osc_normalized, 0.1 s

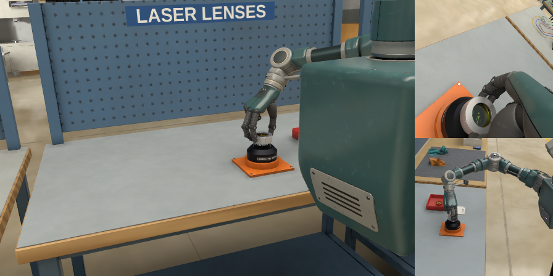R 576 -167 97, -1 -1 -100, -8 100 -1, 51, tips 13 14 124, 24 80 125, 6 80 125, -10 42 56, -22 42 51. Base. Camera -269 458 432, 84 -44 -31, -48 -88 -4

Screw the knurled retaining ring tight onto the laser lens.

[0.000, -0.001, -0.006, -0.004, -0.004, -0.267, 0.23, 0.010, 0.004, -0.003, 0.000, 0.000, 0.000, 0.000, 0.000, 0.000, 0.000, 0.000, 0.000, 0.000, 0.000, 0.000, 0.000, 0.000, 0.000]
